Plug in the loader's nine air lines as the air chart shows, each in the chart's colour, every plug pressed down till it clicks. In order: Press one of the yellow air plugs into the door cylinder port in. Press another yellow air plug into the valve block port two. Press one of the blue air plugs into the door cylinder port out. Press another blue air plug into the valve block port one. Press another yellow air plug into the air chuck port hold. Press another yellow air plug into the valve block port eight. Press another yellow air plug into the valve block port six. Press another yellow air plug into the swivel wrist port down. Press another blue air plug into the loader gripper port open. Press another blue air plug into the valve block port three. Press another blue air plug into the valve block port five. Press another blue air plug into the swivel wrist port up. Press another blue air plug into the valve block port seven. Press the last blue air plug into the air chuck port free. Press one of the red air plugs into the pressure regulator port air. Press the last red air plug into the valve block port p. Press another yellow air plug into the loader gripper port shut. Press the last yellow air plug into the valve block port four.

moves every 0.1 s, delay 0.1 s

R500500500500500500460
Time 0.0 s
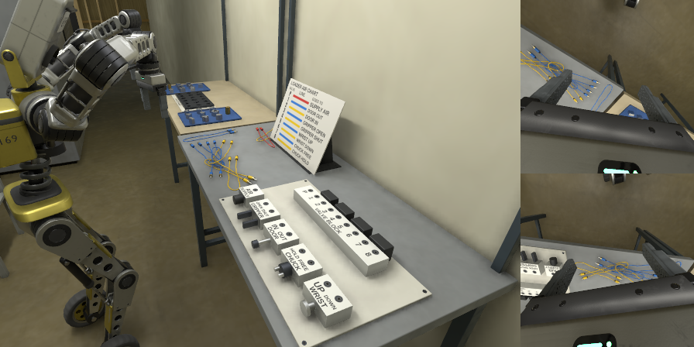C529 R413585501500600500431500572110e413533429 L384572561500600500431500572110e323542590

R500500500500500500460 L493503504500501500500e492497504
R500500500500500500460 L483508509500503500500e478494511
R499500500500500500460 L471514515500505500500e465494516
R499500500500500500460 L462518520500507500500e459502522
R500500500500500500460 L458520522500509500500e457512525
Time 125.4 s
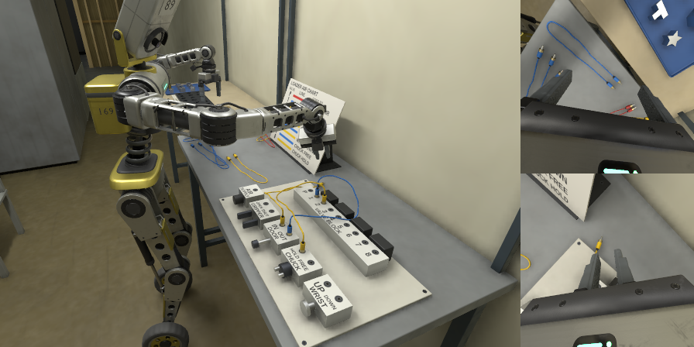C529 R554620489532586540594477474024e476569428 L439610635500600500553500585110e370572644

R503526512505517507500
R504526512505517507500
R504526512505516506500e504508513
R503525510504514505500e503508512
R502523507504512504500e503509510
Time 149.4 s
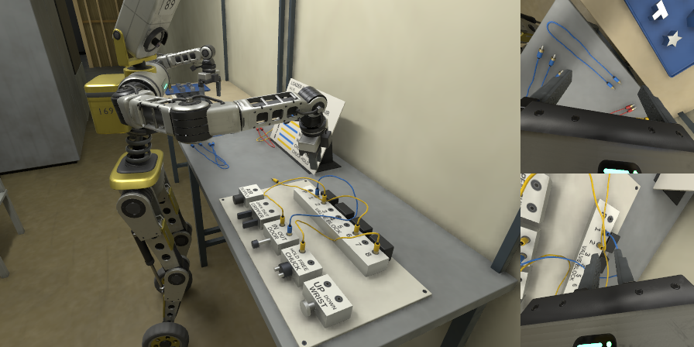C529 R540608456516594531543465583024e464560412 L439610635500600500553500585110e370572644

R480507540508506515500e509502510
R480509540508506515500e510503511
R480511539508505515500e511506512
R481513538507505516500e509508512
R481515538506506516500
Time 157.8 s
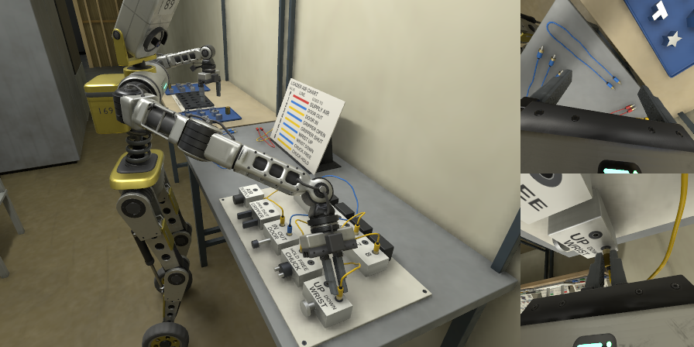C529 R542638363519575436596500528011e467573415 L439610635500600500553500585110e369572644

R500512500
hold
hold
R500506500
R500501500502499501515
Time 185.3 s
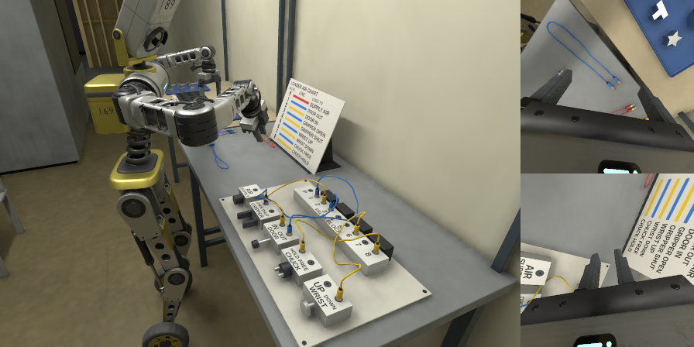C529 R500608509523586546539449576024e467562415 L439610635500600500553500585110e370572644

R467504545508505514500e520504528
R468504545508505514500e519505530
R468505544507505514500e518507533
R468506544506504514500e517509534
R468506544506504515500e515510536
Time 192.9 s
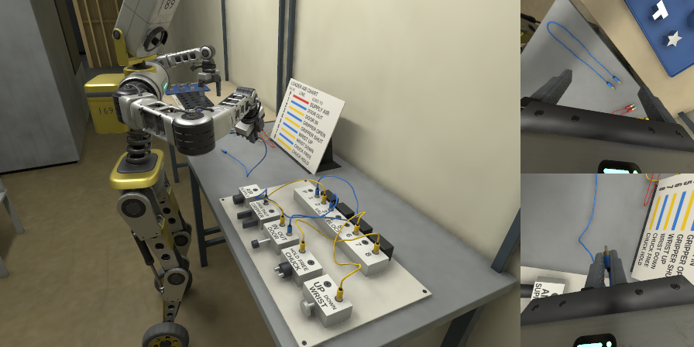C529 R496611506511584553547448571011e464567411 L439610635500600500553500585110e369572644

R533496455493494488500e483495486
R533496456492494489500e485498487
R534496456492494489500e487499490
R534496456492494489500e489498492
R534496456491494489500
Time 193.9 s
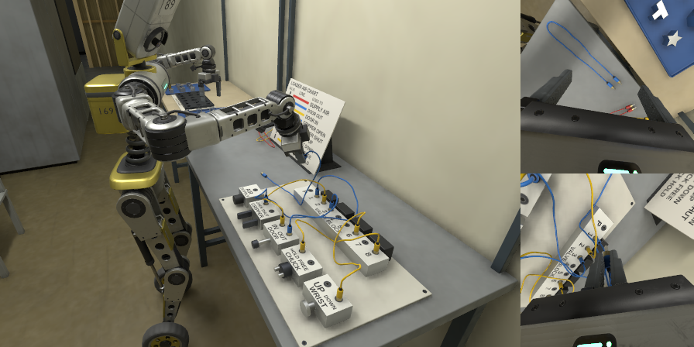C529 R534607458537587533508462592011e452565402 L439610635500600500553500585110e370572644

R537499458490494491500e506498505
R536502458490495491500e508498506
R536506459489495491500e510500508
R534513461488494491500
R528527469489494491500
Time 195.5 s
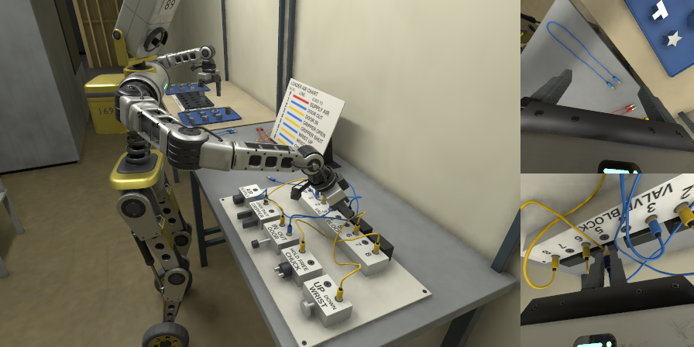C529 R561632426557581510483500598011e460574408 L439610635500600500553500585110e370572644

R500515500
R500516500
R500512500
R500507500
hold
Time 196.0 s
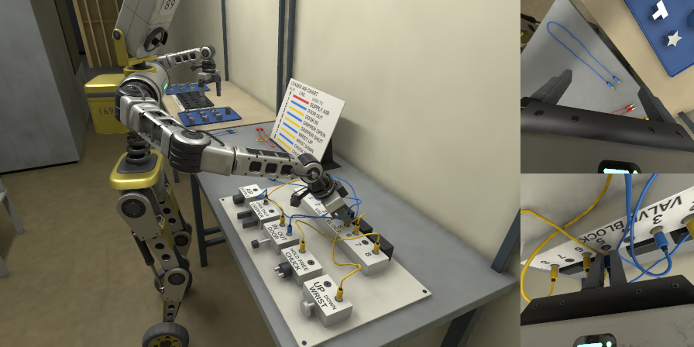C529 R562638426558581510483500598011e461576409 L439610635500600500553500585110e370572644

hold
hold
hold
R500506500
R500511500e501500502
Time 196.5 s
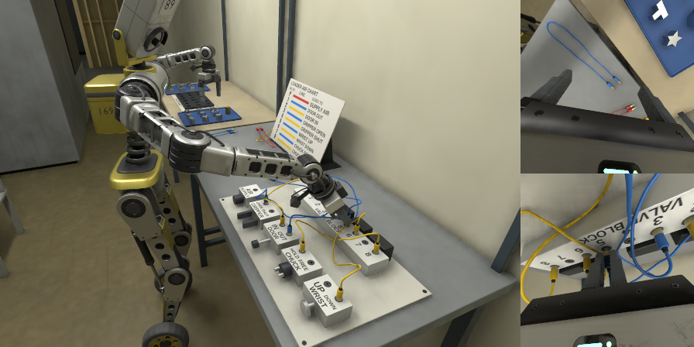C529 R562638426558581510483500598011e461577409 L439610635500600500553500585110e370572644

R500513500
R500514500
hold
hold
R500505500
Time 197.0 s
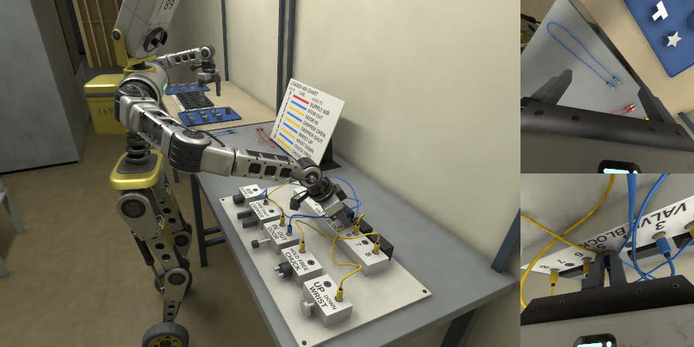C529 R562640426559580510483500599011e461577410 L439610635500600500553500585110e370572644

R500501500500500502515
R500500500
hold
hold
R498499499
R493489499
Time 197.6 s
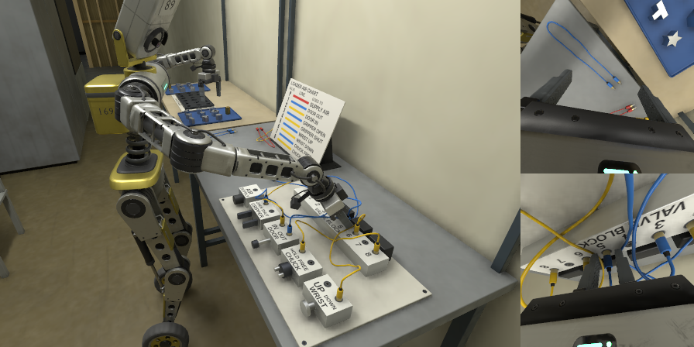C529 R562640426557581510483499599026e461577410 L439610635500600500553500585110e370572644

R488477499
R486466502504501504500
R486460506508503508500
R489459510510504511500
R490462513511505513503
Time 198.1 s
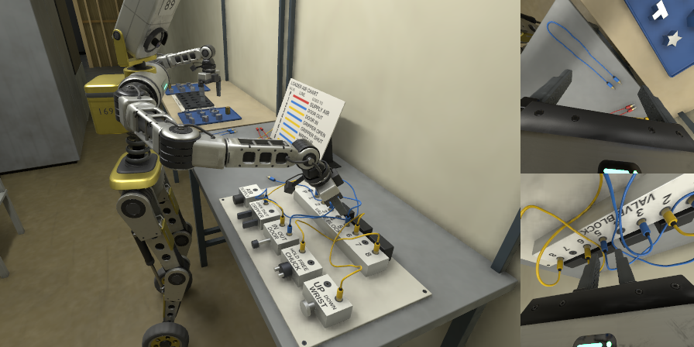C529 R556626427553584514485493599026e456571405 L439610635500600500553500585110e370572644

R489466519511505513500e509485507 Le500499500
R487472524510505514495
R485480530510506514500
R483487534510506514500
R482493535509505515500
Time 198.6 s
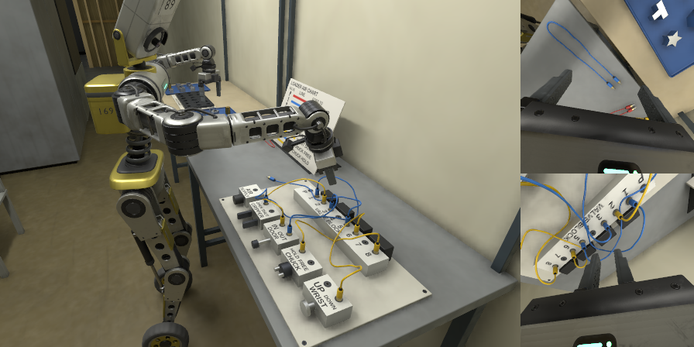C529 R549609438533590527500471596024e460565408 L439610635500600500553500585110e370572644

R481496536508505515500
R481499537508506515500
R481501536507506515500
R481503536507506516500e509498510
R481505536506506516500
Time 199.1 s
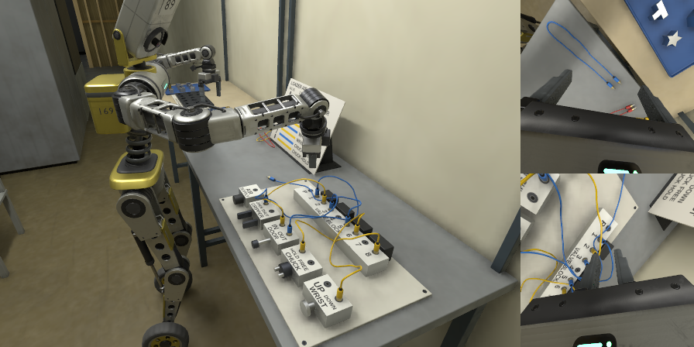C529 R538607458511592539520460589024e465565412 L439610635500600500553500585110e370572644

R481506535505506516500
R481507536505505516500
R482508536505505516500
R482509535505505517500
R481511534504505517500
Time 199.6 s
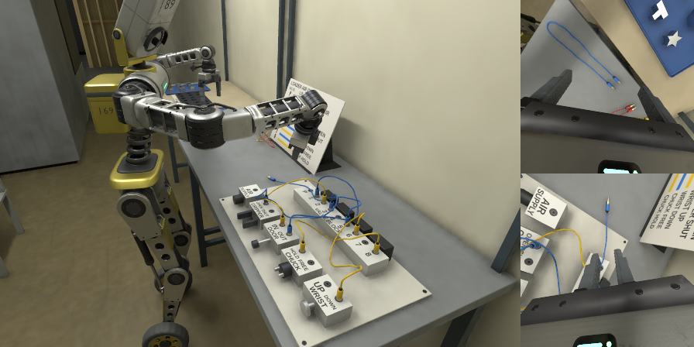C529 R528611478488587548542461582024e470566419 L439610635500600500553500585110e369571644

R482513534503505517500e509507515
R483516533502505517500
R484519531502504517500
R485525528501504517500
R486528526501504517500
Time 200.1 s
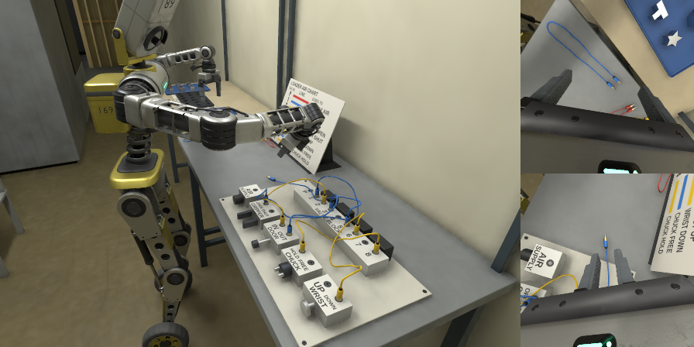C529 R518620498464575555562476575024e477574431 L439610635500600500553500585110e369571644

R487531523501503517500
R489533520500503517500
R492531516499503515500
R494528512499502512500
R497523506500501507500
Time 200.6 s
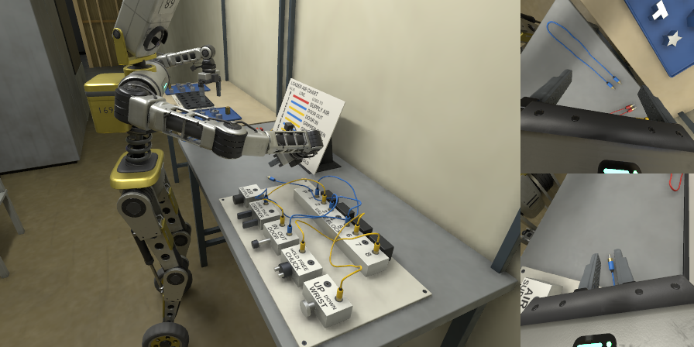C529 R512635508447562557570495571024e480584443 L439610635500600500553500585110e369571644

R499519502500500503500
R500511500
hold
hold
hold
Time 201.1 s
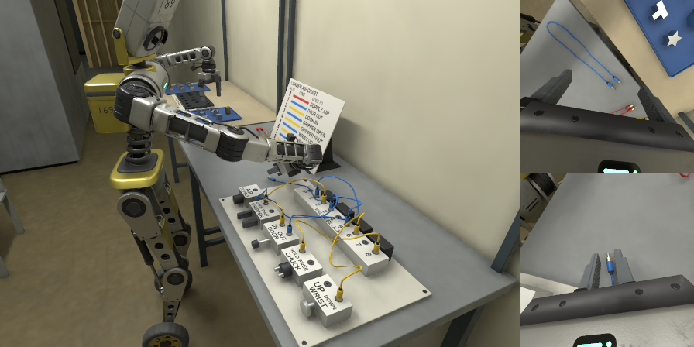C529 R511644510443559558571500571024e480589450 L439610635500600500553500585110e369571644

R499512500500499500500
R498523500500498500500
R498522500500498500500
R500514500
R500508500
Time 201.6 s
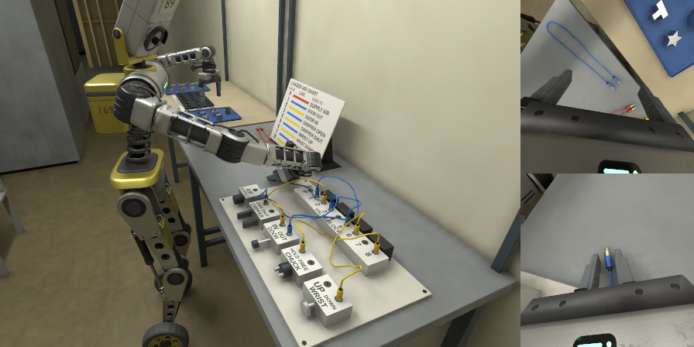C529 R511651510442558556569500572024e480593454 L439610635500600500553500585110e369571644

hold
R500502500499500500476
hold
hold
hold
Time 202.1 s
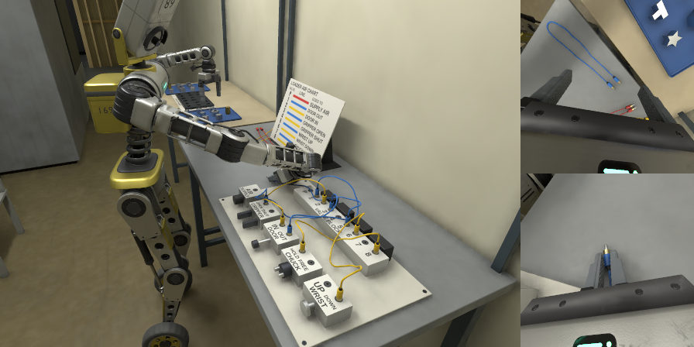C529 R511652510441559556569500572011e480594456 L439610635500600500553500585110e369571644

R500498500
R500490500e503491489
R502476499
R504463496
R504467496
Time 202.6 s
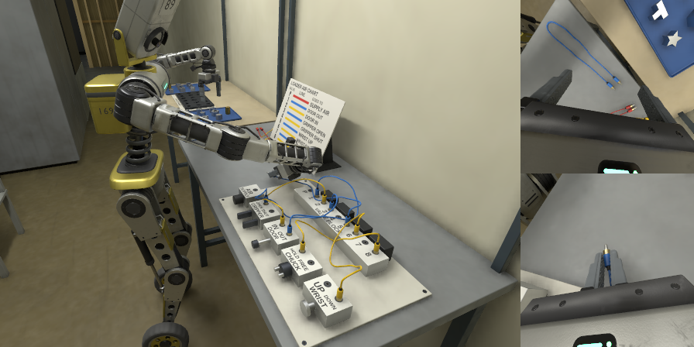C529 R511645509442559556569500572011e481590452 L439610635500600500553500585110e369572644

R502484498
hold
R500500500
hold
hold
R500489494497500499500
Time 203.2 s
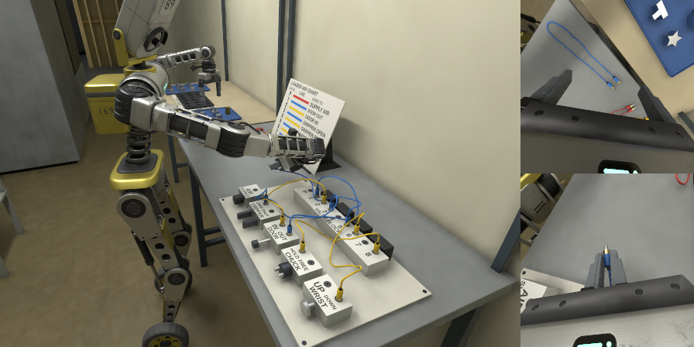C529 R512638508442559556569500572011e481586449 L439610635500600500553500585110e370572644

R499476486494500498500
R497465477490501496500
R496461470487501495500e496466468
R499462463486501495500e494465472
R501467458485501495500
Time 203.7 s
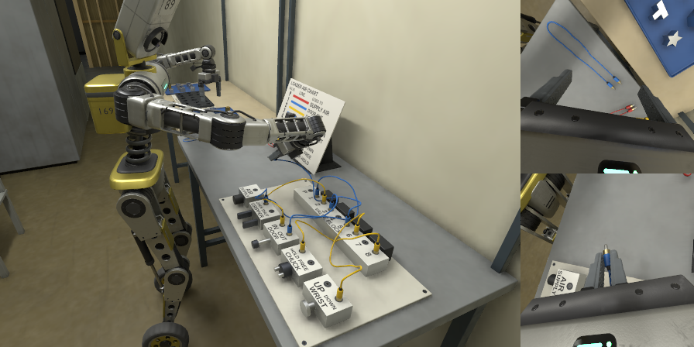C529 R511621495448573544571509570011e479571434 L439610635500600500553500585110e370572644

R504474453485501494500
R507480449485502494500
R510485447485502494500
R511488447485502493500e491484486
R512491446485502492500e491484487
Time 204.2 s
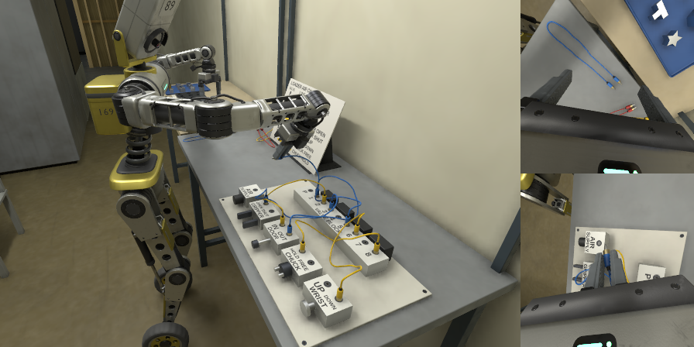C529 R515610467459588522575519563011e473561423 L439610635500600500553500585110e370572644

R512493445485502492500e489486487
R513494444485503492500
R514495445486503491500
R514496445486503491500
R514497444485503491500
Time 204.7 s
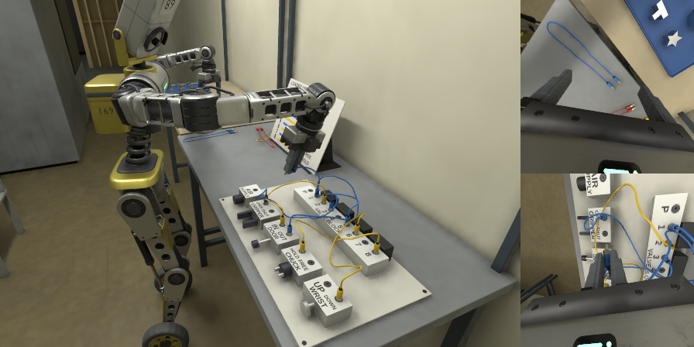C529 R521607440473596501581522554011e468556418 L439610635500600500553500585110e370572644

R515498445486503490500
R515498445487503490500e492495492
R514499444486503490500e492496492
R515500445486503489500e492500492
R515502445487503488500e493501492
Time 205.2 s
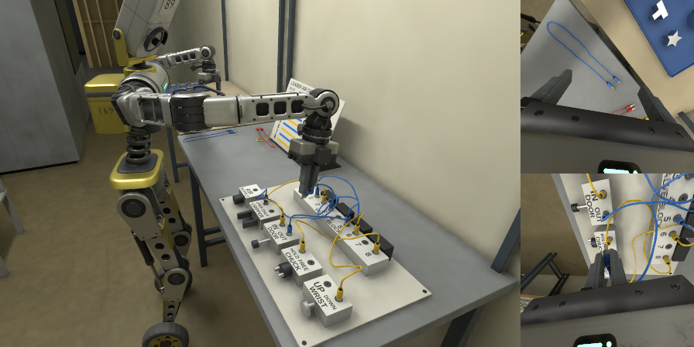C529 R529606409489597477588520543011e464555413 L439610635500600500553500585110e369572644

R515504445488503488500
R515507445488503488500
R514513448488502488500
R511527459488502488500
R508539472489502488500
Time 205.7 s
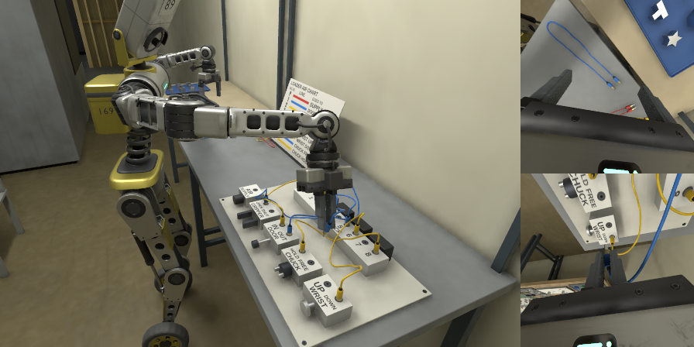C529 R536611380508589456593509535011e461558409 L439610635500600500553500585110e370572644

R505542485491501489500
R503538495494501492500e497511497
R501530500497501495500
R501521501499500498500
R500512501
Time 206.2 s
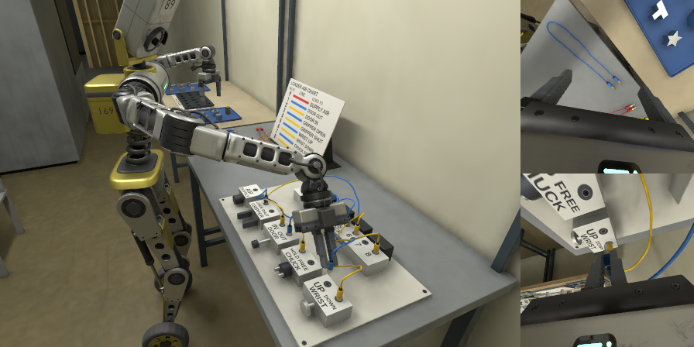C529 R538631373519581444595500532011e459566407 L439610635500600500553500585110e370572644

hold
hold
hold
R500507500
R500515499
R500516499
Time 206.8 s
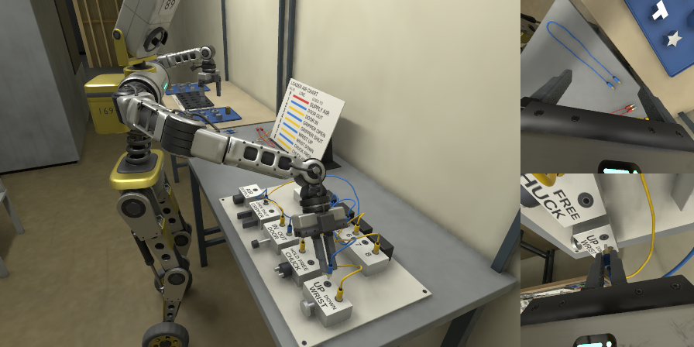C529 R538633374519581445595500532011e459566407 L439610635500600500553500585110e370572644

R500512500
R500507500
hold
hold
R500507500
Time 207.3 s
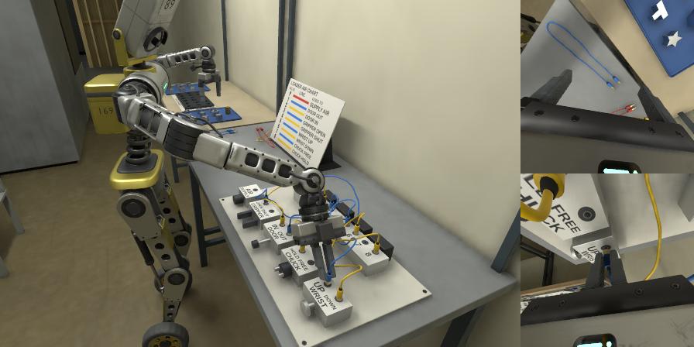C529 R538638373519581444595500532011e460569408 L439610635500600500553500585110e370572644

R500511500
R500513500
R500515500
hold
hold
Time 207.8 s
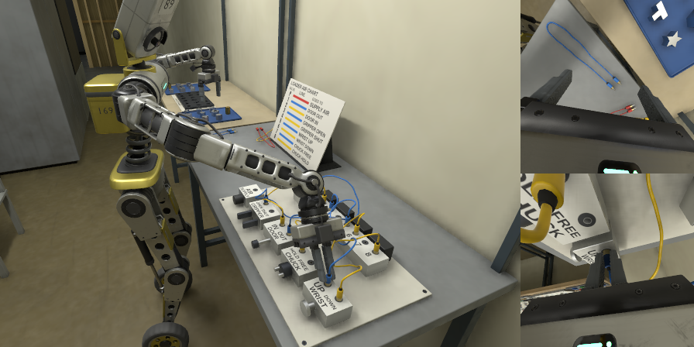C529 R538639374519580443595499532011e461570409 L439611635500600500553500585110e370572644

hold
R500506500
R500501500502500501515
R500500500
hold
hold
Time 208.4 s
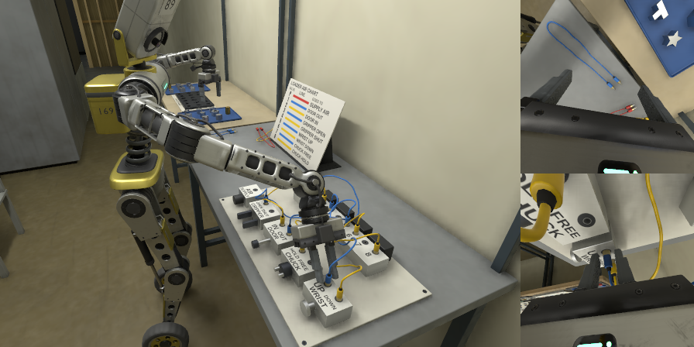C529 R538639374519581444595500532026e460570408 L439610635500600500553500585110e370572644

R499498501
R498489506
R496477511
R494464514503500501500e490482492
R494456515506500502500e488480492
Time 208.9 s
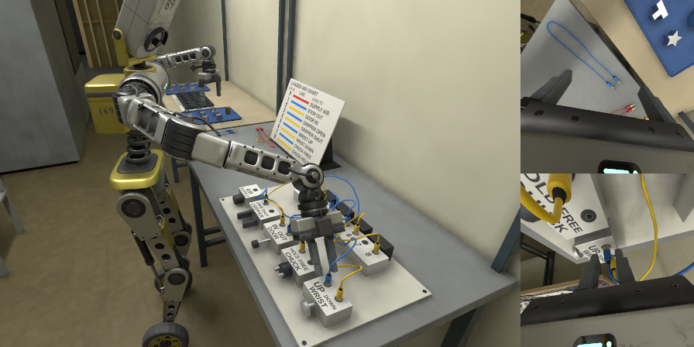C529 R537634376519581445595500532026e458567406 L439610635500600500553500585110e370572644

R494453514507500503500e490484494
R492454514509500504500e492484496
R487458520510500504500
R482464528509500503500
R478472535509500503500
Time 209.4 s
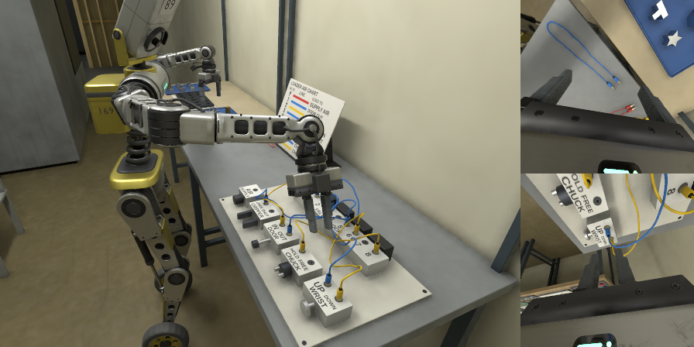C529 R533610385515589457595500532026e453558403 L439610635500600500553500585110e370572644

R476478539509500504500
R478484537509500504500
R481488532508500503500
R485491524505501502500
R489494517503501502500
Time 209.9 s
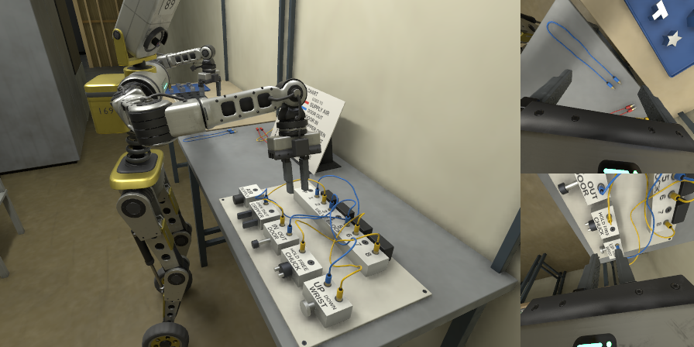C529 R521598404510595472595499532026e447556399 L439610635500600500553500585110e370572644

R494498509
hold
hold
hold
B499500501
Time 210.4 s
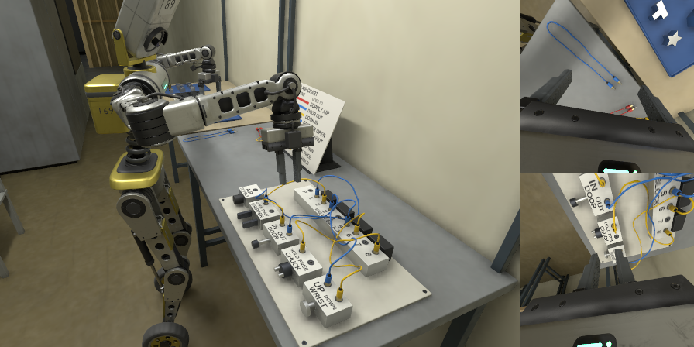C529 R518596409509596474595500532026e446556399 L439610635500600500553500585110e370572644

B499500505
B499500511
B498500517
B498500522
R500499501 L499500500 B497500528
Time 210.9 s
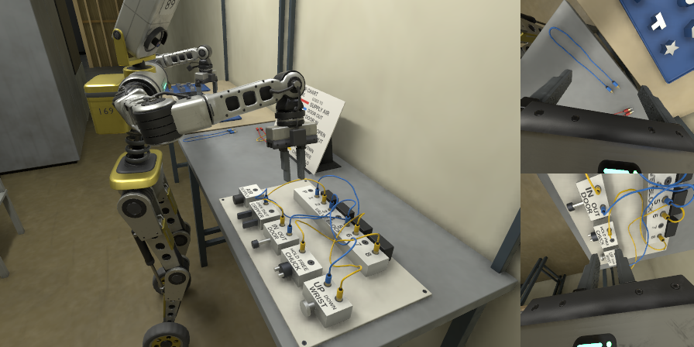C529 R522597414509596474594500535026e449556401 L434610637500600500549500587110e365572643

B497500533
B496500538
R501500500 B496500543
B495500548
B494499553
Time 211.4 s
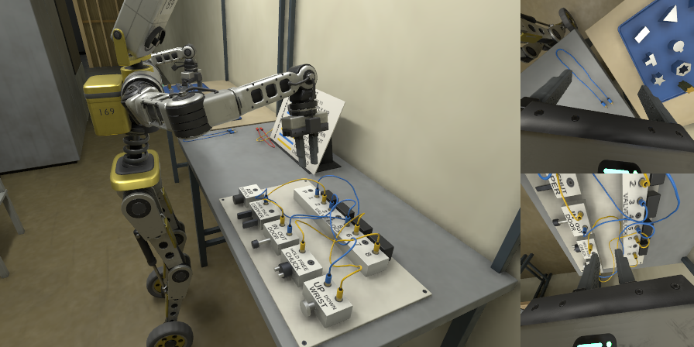C529 R533596433513596476588500548026e463556410 L414610641500600500536500593110e346572638

L499500500 B494499557
R499500500 B494500561
B494500565
R500500501 B493500568
B493499571
